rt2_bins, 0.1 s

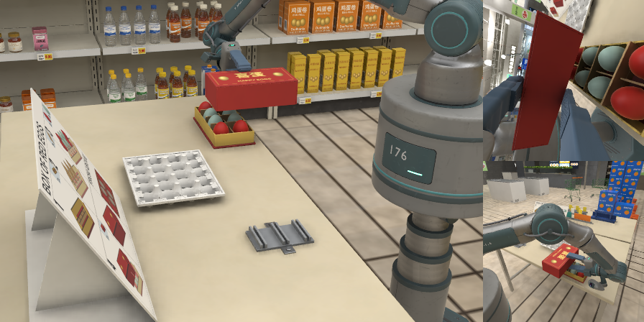R 305 -448 100, 39 85 -35, -15 -32 -94, 65. Base. Camera 1385 767 673, -60 -67 -43, -75 66 2

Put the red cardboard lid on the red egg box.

0 128 129 128 128 128 118 87 128 128 128
